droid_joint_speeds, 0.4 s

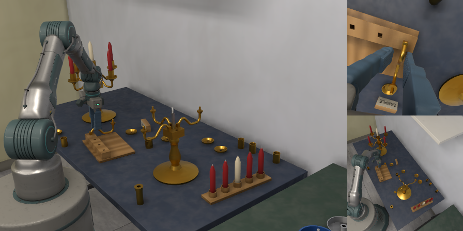R joints -44 47 86 3 48 53, 470 437 77, -5 1 -100, 20 98 0, 26. Torso joints 125. Base. Camera -338 -1149 841, 58 72 -39, 77 -64 -5

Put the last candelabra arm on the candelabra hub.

[0.01, 0.04, 0.03, 0.00, -0.07, -0.01, 0.71, 0.000, 0.000, 0.000, 0.000]
